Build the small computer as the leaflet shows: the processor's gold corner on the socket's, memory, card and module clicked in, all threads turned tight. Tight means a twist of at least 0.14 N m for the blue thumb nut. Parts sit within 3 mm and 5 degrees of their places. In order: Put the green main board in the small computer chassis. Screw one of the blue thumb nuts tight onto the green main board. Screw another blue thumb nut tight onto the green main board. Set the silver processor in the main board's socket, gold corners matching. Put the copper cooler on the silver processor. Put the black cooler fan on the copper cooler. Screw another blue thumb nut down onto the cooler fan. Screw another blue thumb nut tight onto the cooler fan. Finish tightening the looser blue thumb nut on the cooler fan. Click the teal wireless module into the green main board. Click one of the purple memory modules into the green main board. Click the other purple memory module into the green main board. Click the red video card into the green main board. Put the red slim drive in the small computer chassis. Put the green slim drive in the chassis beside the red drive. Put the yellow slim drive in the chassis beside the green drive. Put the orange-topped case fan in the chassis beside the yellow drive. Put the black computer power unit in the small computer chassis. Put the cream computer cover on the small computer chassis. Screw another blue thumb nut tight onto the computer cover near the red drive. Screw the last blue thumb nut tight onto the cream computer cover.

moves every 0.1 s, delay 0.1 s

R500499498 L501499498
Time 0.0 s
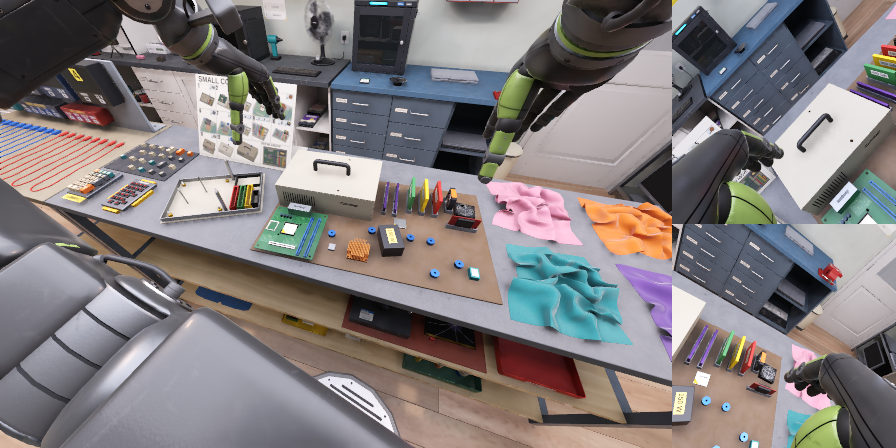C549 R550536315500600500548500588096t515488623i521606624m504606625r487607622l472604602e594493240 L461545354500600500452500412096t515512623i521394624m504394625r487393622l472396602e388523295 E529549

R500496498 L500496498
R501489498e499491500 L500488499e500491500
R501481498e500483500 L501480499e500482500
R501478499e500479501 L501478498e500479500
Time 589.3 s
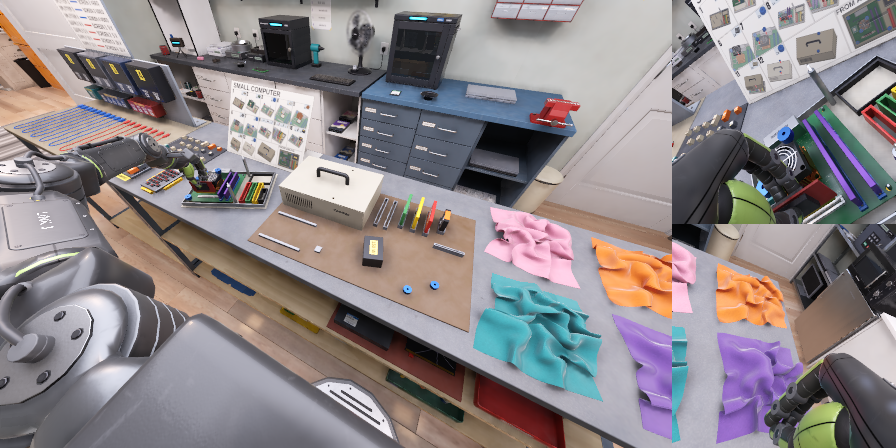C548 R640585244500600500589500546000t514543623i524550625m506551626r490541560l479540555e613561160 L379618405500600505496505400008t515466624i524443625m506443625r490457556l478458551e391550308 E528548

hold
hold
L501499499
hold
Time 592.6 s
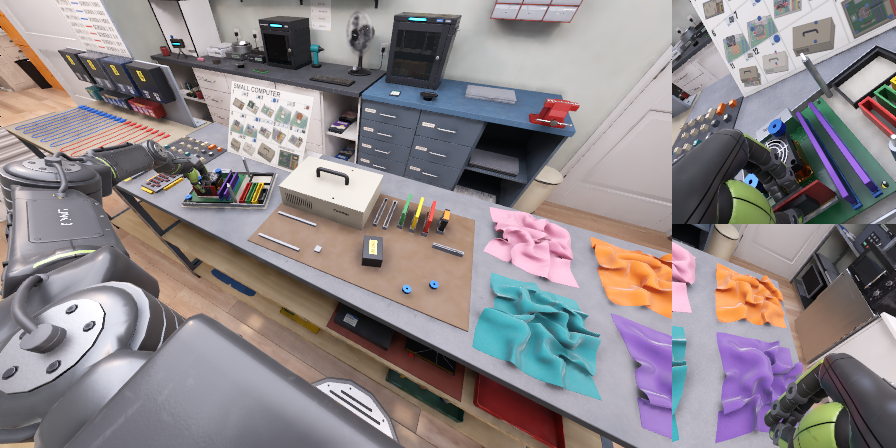C548 R640585244500600500589500546000t514543623i524550625m506551626r490541560l479540555e613561161 L379623406500600504498504400008t515466624i524443625m506443625r490457556l478458551e394552311 E528548

hold
Lt503476491
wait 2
L500504499
L500502499
L500500499
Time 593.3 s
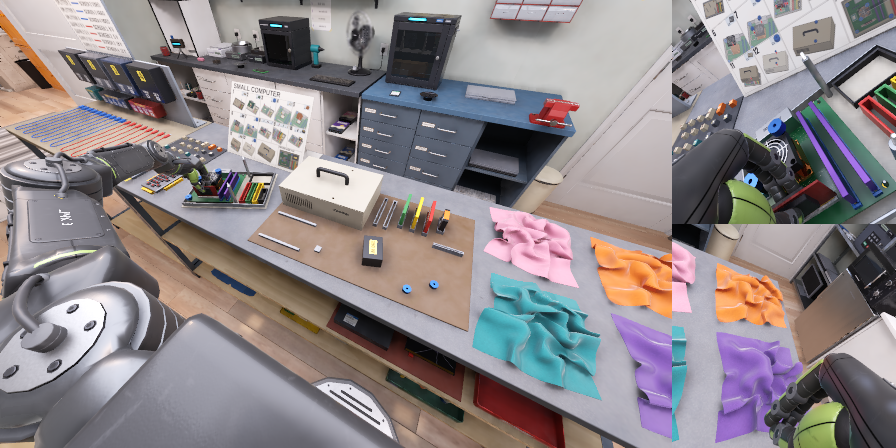C548 R640585244500600500589500546000t514543623i524550625m506551626r490541560l479540555e613561161 L379623406500600504498504400008t515466624i524443625m506443625r490457556l478458551e394551311 E528548

L500498499
L500497499
L500496499
hold
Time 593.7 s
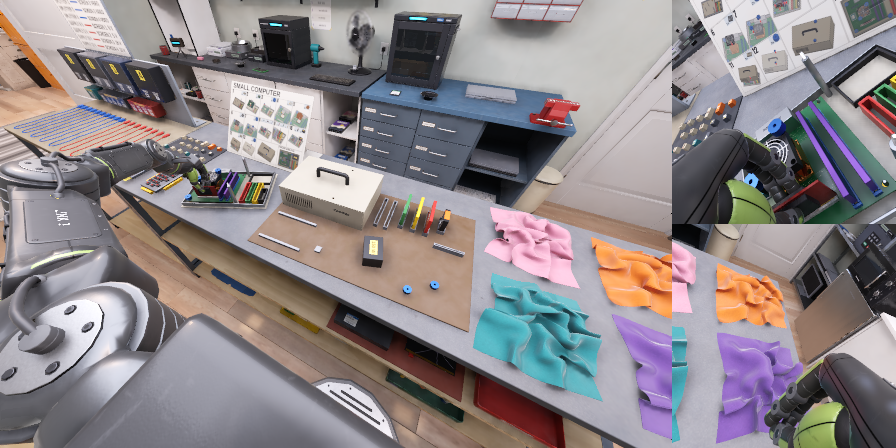C548 R640585244500600500589500546000t514543623i524550625m506551626r490541560l479540555e613561160 L379623405500600503498503400009t516466624i524443625m506443625r490457556l478458551e394551310 E528548

hold
hold
L501498499
L501499499
hold
L500499499
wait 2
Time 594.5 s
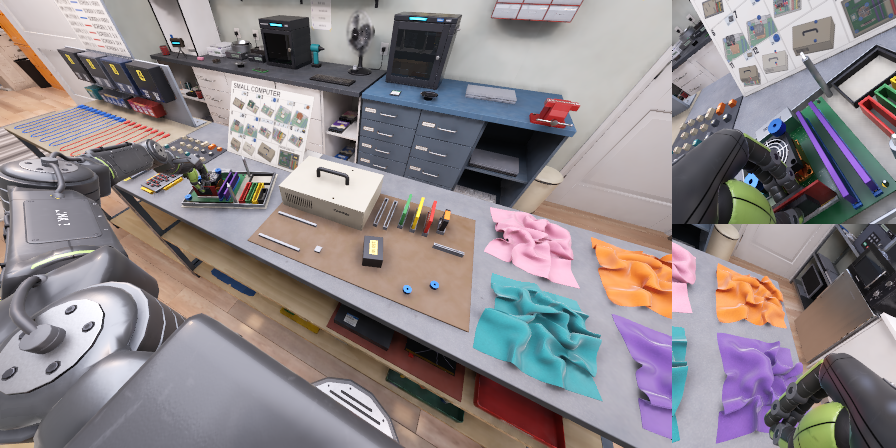C548 R640585244500600500589500546000t514543623i524550625m506551626r490541560l479540555e613561160 L379623405500600504498504400008t516466624i524443625m506443625r490457556l478458551e394551310 E528548

hold
hold
L500500499
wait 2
Lt501487496i499506498m499506497
Lt500501500i500501500m500501500
Lt500502500i500498500m500498500
Lt500504500i500496500m500496500
Lt500505500i500493500m500493500r500501502l500501501
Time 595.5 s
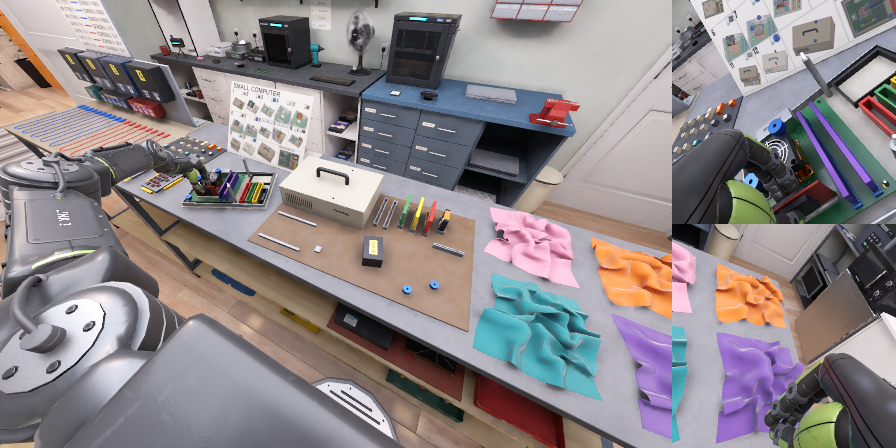C548 R640585244500600500589500546000t514543623i524550625m506551626r490541560l479540555e613561160 L379623405500600504498504400014t515469624i524441625m506441625r490457556l478458551e394551311 E528548

Lt500504500m500494500r501503503l500500503
Lt500501500m500493501r500502506l500501504
Lt500499500m500494501r500501504l501503504
Lm500494501l501502505
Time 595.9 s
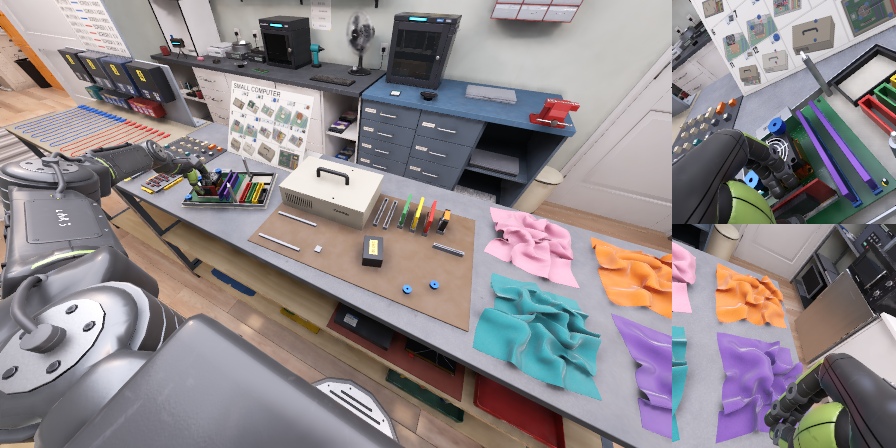C548 R640585244500600500589500546000t514543623i524550625m506551626r490541560l479540555e613561161 L379623405500600504498504400022t515472624i524435625m506436625r490460561l478460555e394551311 E528548

L501500499r500500502
L500495499r500500502
L500487499r500500502l500500502
L500483500m500501501r500500502
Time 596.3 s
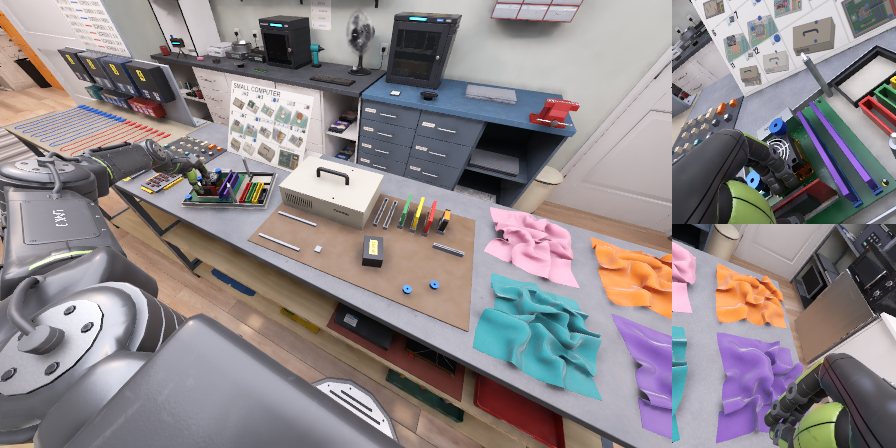C548 R640585244500600500589500546000t514543623i524550625m506551626r490541560l479540555e613561160 L379620405500600504498504400023t515472625i524435625m506432625r490460564l478461559e393550309 E528548

L501484499m500503500r500500502
L501488499r500500502l501500500
hold
L500498499m500501500
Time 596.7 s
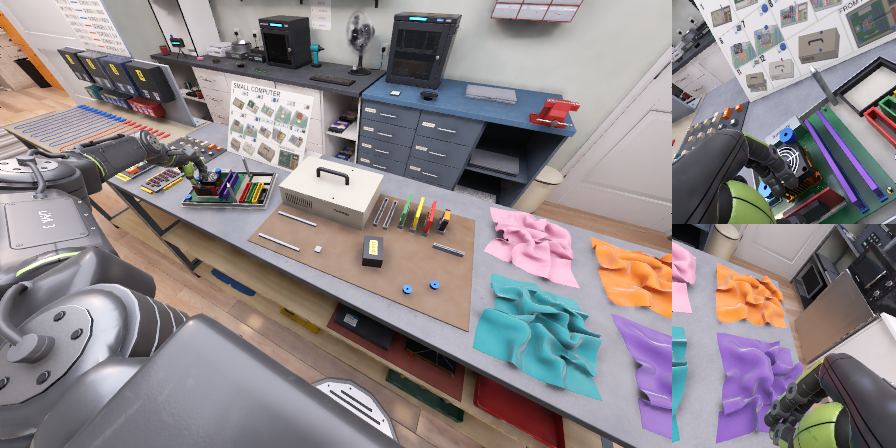C548 R640585244500600500589500546000t514543623i524550625m506551626r490541560l479540555e613561160 L379616405500600504498504400022t515472625i524435625m506434625r490460566l479461560e392549308 E528548

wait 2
Lt500501500i500498500m500501499
Lt499509502i498488503m499508494
Lt499524502i498474502m499519477
Lt500532500i496467499m500520462
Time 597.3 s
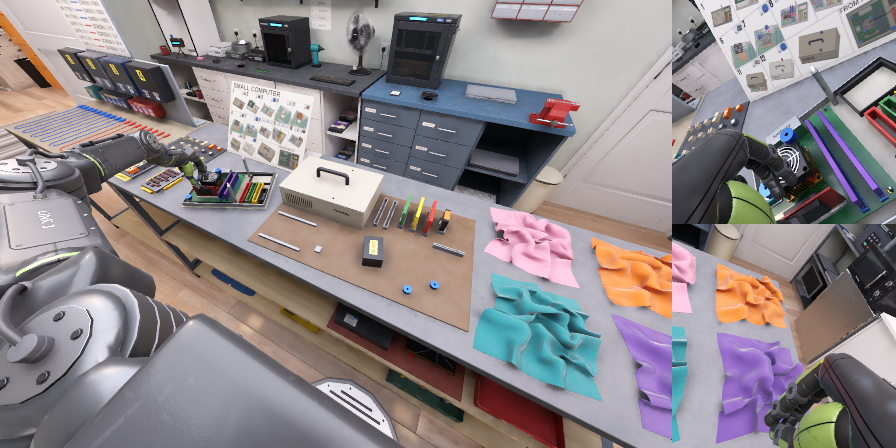C548 R640585244500600500589500546000t514543623i524550625m506551626r490541560l479540555e613561160 L379616405500600504498504400033t514481626i523422628m505445616r490460566l479461560e392549308 E528548

Lt501530497i494473496m501511464
Lt501519496i494485496m501501476
Li495495498m500500488
Lm500500493
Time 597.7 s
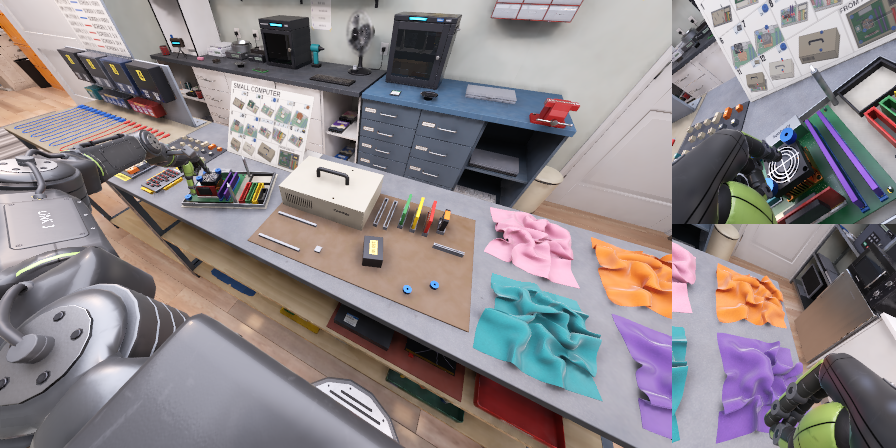C548 R640585244500600500589500546000t514543623i524550625m506551626r490541560l479540555e613561160 L379616405500600504498504400071t516511623i516395624m506456578r490460566l479461560e392549308 E528548

hold
hold
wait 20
L516493496500501500500
L533487494500502500500
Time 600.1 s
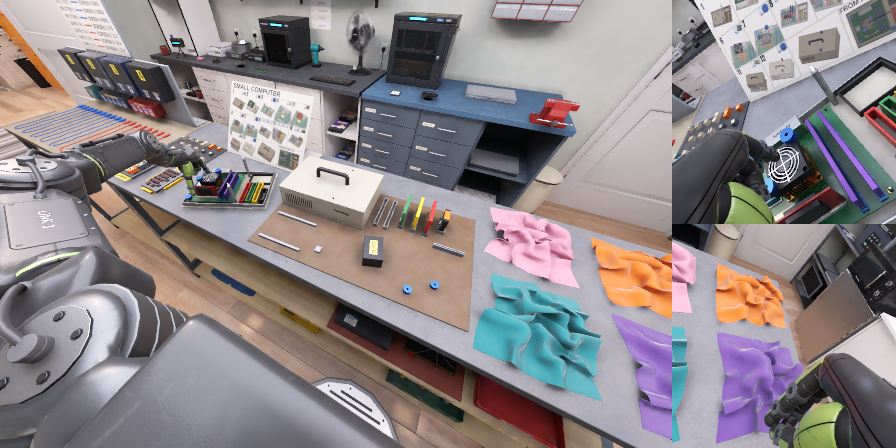C548 R640585244500600500589500546000t514543623i524550625m506551626r490541560l479540555e613561160 L380616405500600503498503400072t515512623i515395624m506456574r490460566l479461560e390549307 E528548

L543482492500502501500
L549480491500503501500
L550480491500503500500
L550481491500503500500
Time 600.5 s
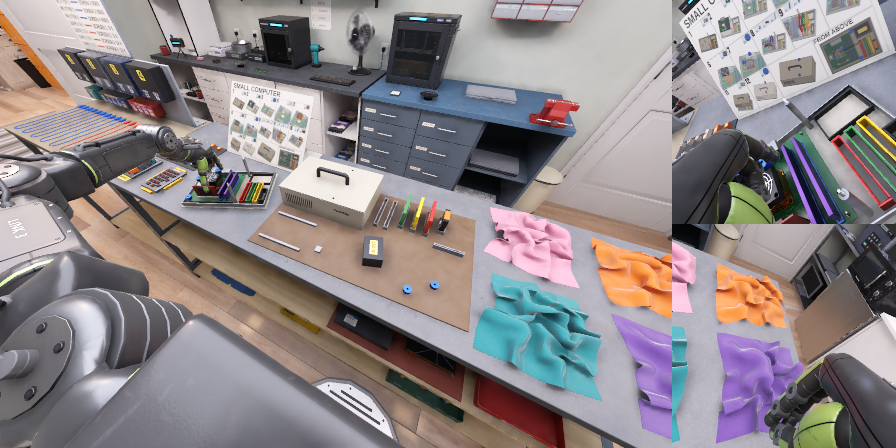C548 R640585244500600500589500546000t514543623i524550625m506551626r490541560l479540555e613561161 L399609402499600504493504400072t515512623i515395624m506456574r490460566l479461560e387548302 E528548

L550481491499503500500
L550482491499503500500
L552485491500503500500
L553488490500503500500
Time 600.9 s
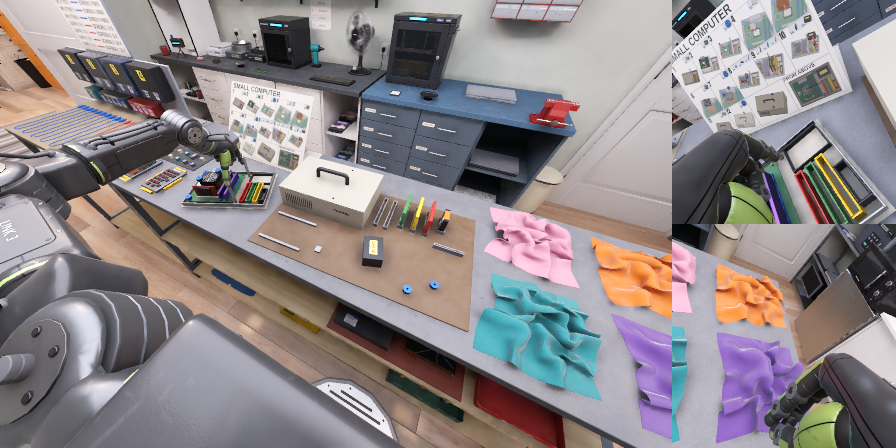C548 R640585244500600500589500546000t514543623i524550625m506551626r490541560l479540555e613561160 L422601398499600503489503401072t515512623i515395624m506456574r490460566l479461560e388547304 E528548

L552492490499503499500
L552496491499503499500e514489515
L553498491499504500500
L553498491500504500500
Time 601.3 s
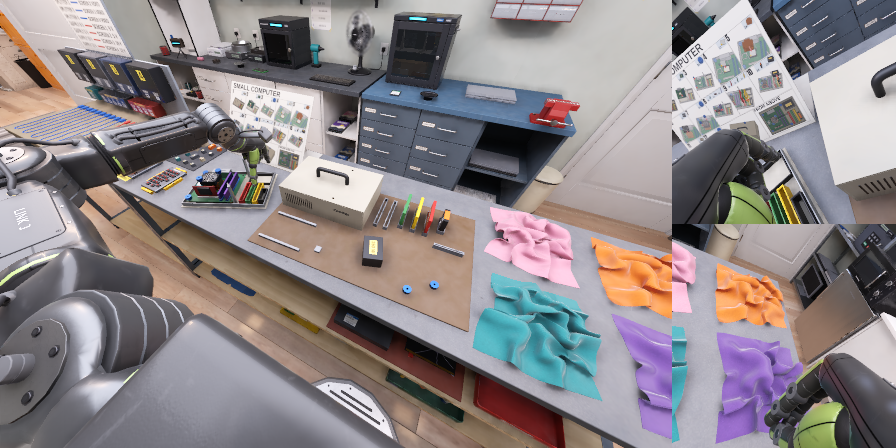C548 R640585244500600500589500546000t514543623i524550625m506551626r490541560l479540555e613561160 L445598395500600503485503401072t515512623i515395624m506456574r490460566l479461560e394543311 E528548

L553499490500503500500
L553499490500503500500
L552499490500503500500
L553499490500503500500e531489521
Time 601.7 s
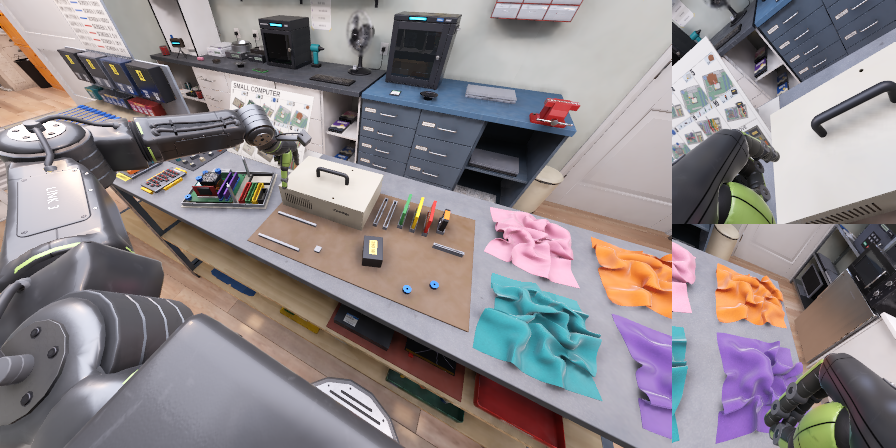C548 R640585244500600500589501546000t514543623i524550625m506551626r490541560l479540555e613561160 L469598391499600503480503402072t515512623i515395624m506456574r490460566l479461560e405540320 E528548

L552499490500503500500e534488520
L552498490500503500500e536492519
L552498490500503499500e537494517
L552498490500503499500e541494516
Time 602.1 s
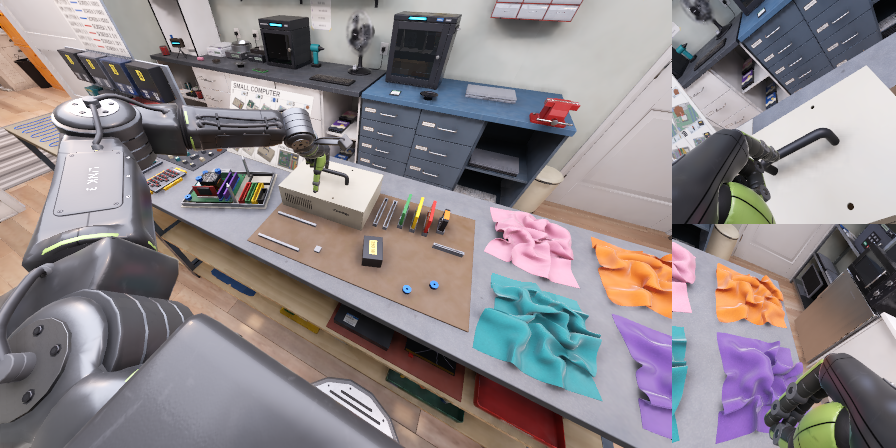C548 R640585244500600500589501546000t514543623i524550625m506551626r490541560l479540555e613561160 L493598387499600503475502403072t515512623i515395624m506456574r490460566l479461560e421535329 E528548

L551500491499503500500e542496514
L552499491500504500500e543499512
L552500490500504500500e544499509
L551502490500503500500e546499506
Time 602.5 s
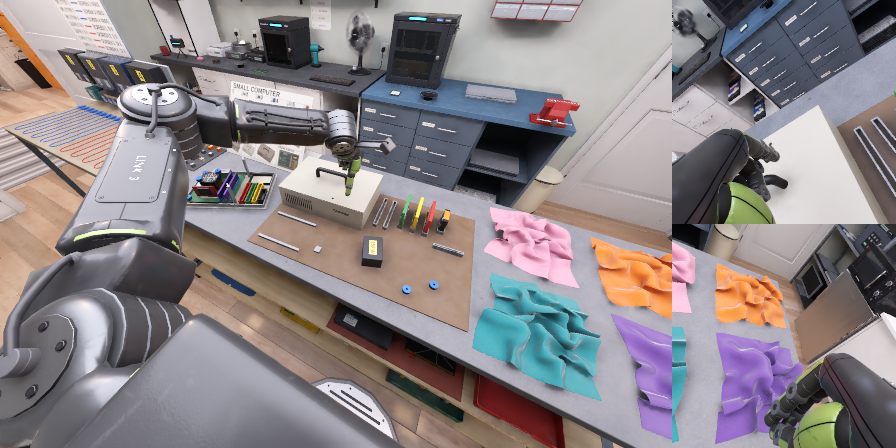C548 R640586244500600500589501546000t514543623i524550625m506551626r490541560l479540555e613561160 L516598383499600502470502405072t515512623i515395624m506456574r490460566l479461560e440534334 E528548

L551503491500503499500
L551505491500503499500
L550507491500503500500
L550508490501503500500e549509495
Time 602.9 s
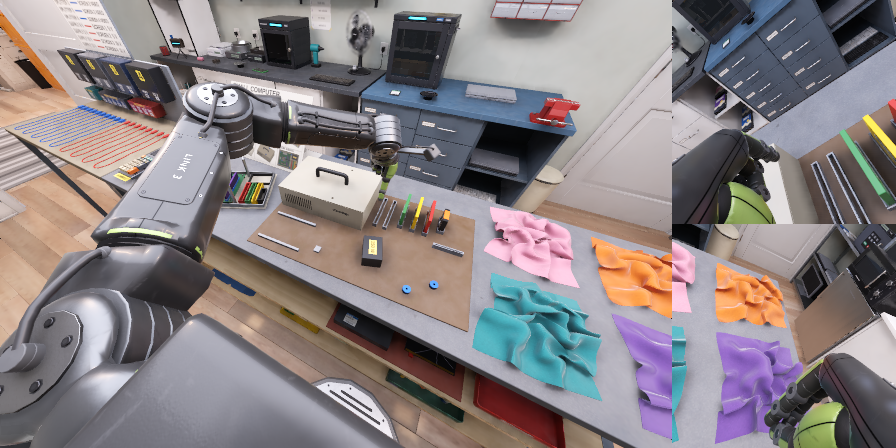C548 R640585244499600500589501546000t514543623i524550625m506551626r490541560l479540555e612561160 L540601379499600501466501406072t515512623i515395624m506456574r490460566l479461560e461537335 E528548

L550508490501503499500e548508491
L550508491500503499500e550511487
L550508491500503499500
L546509491501503499500
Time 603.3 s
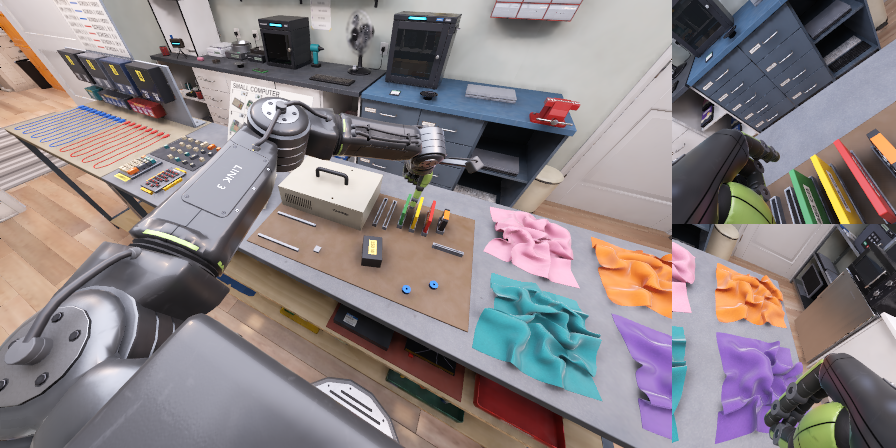C548 R640585244499600500589501546000t514543623i524550625m506551626r490541560l479540555e612561160 L563605375499600501461500408072t515512623i515395624m506456574r490460566l479461560e483542330 E528548

L528515494501502500500
L510518498
L500512500
hold
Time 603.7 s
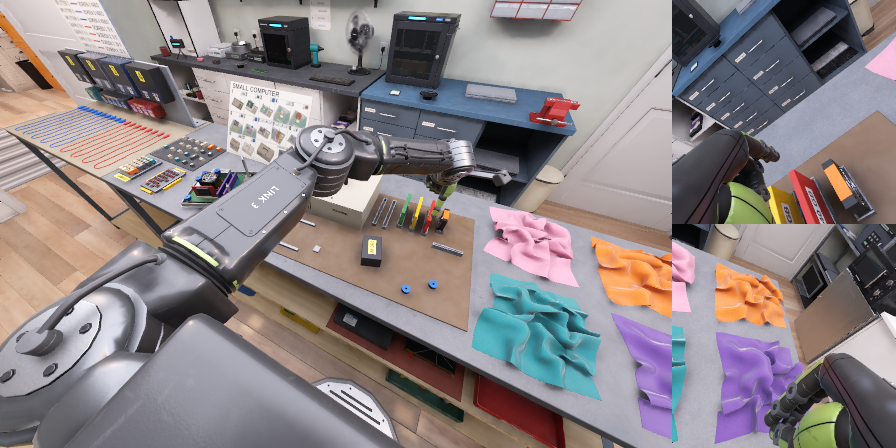C548 R639585244499600500589501546000t514543623i524550625m506551626r490541560l479540555e612561161 L573612374499600501459501409072t515512623i515395624m506456574r490460566l479461560e491548326 E528548

L498499500
hold
hold
hold
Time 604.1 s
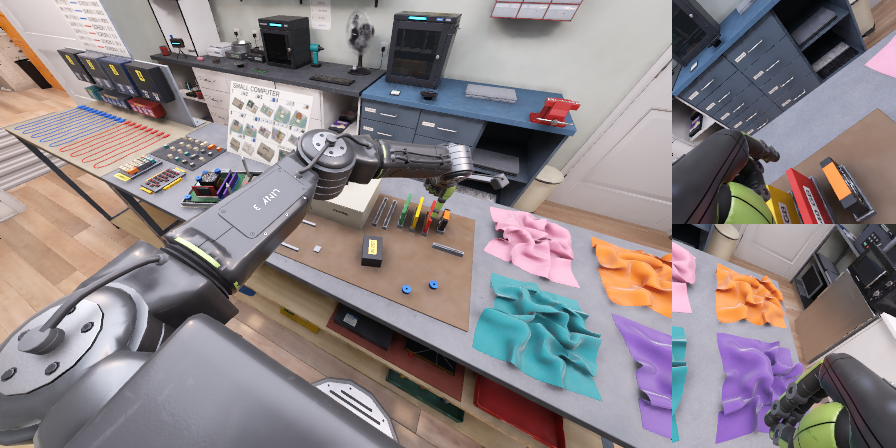C548 R640585244500600500589501546000t514543623i524550625m506551626r490541560l479540555e612561160 L574612374499600501459501409072t515512623i515395624m506456574r490460566l479461560e492548325 E528548

hold
hold
hold
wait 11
L498509500500501499500
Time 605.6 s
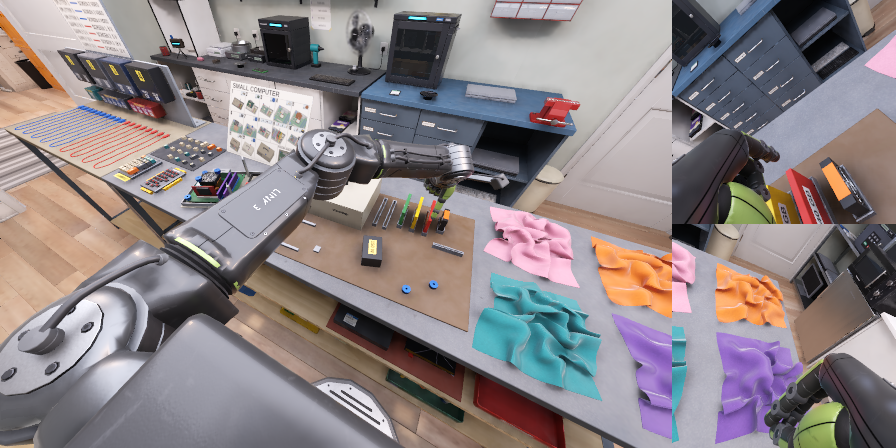C548 R640585244499600500589501546000t514543623i524550625m506551626r490541560l479540555e612561160 L574612374499600501459501409072t515512623i515395624m506456574r490460566l479461560e492548325 E528548

L497519501
L497518501
L498511500
L499505499
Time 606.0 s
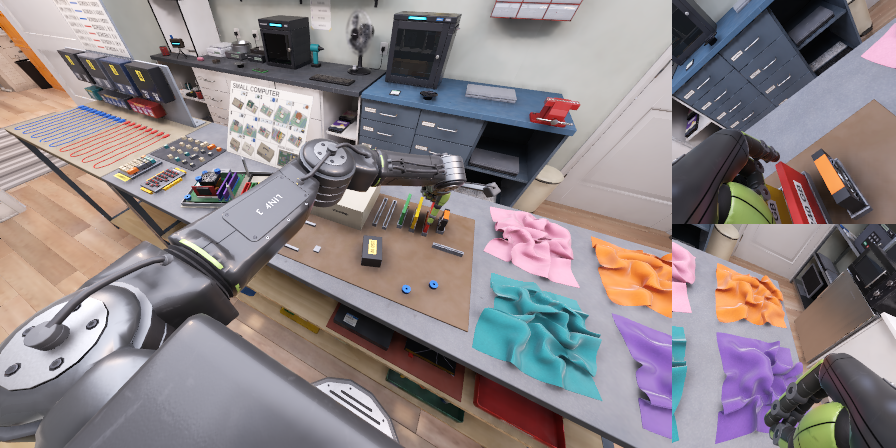C548 R640585244499600500589501546000t514543623i524550625m506551626r490541560l479540555e612561160 L573619374500600501458501409072t515512623i515395624m506456574r490460566l479461560e492553325 E528548

hold
hold
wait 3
L497498500
hold
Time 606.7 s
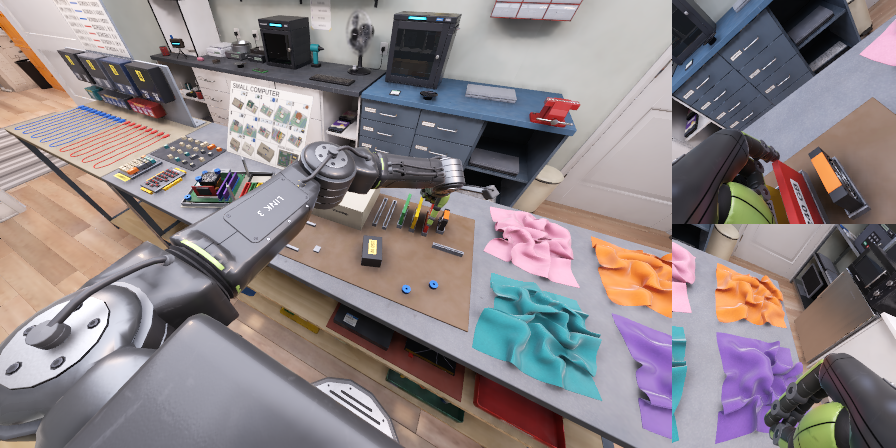C548 R640585244499600500589501546000t514543623i524550625m506551626r490541560l479540555e612561160 L573620374500600501458501409072t515512623i515395624m506456574r490460566l479461560e492553325 E528548

hold
hold
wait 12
L499500499499500500500
L499500498
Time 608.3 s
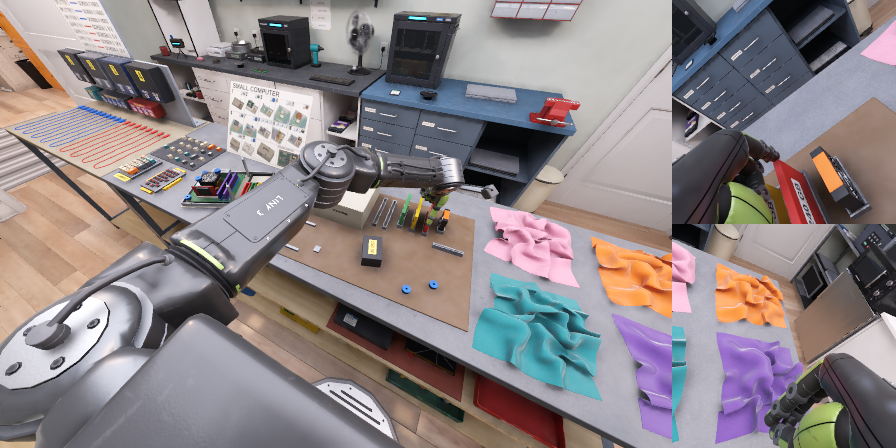C548 R640585244499600500589501546000t514543623i524550625m506551626r490541560l479540555e612561160 L573620374500600501458501409072t515512623i515395624m506456574r490460566l479461560e492553325 E528548

hold
hold
hold
Lt500490501
hold
